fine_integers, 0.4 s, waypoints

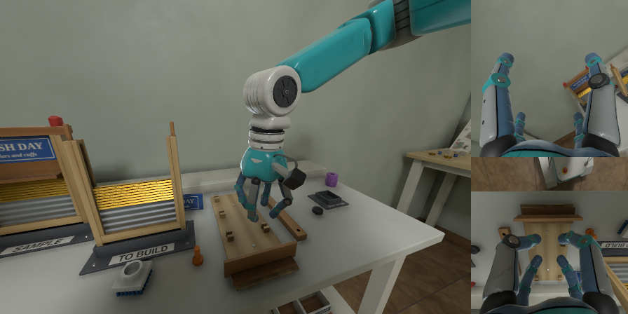R 349 -246 128, 4 1 -100, 89 46 4, 39, tips 0 -26 123, 26 0 123, 0 26 123, -26 0 123. L 388 323 533, 93 -36 -7, -36 -93 8, 126, tips 0 73 123, 73 0 123, 0 -73 123, -73 0 123. Base. Head -34 17. Camera 153 -53 319, 79 -54 -30, -57 -82 0
34897,-24603,12818,16198,26577,378,3882,0,-2620,12282,2650,0,12284,0,2602,12312,-2599,0,12300,38789,32349,53313,20785,-3050,19075,12610,0,7273,12311,7280,0,12308,0,-7279,12309,-7280,0,12308,0,0,0,-6007,3003

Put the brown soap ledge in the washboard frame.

34537,-24955,8855,16361,26828,-6,3994,0,-2662,12275,2661,0,12279,0,2613,12307,-2610,0,12295,38804,32330,53286,20794,-3045,19069,12610,0,7274,12311,7282,0,12307,0,-7282,12307,-7282,0,12307,55,-1,2,-6010,3001
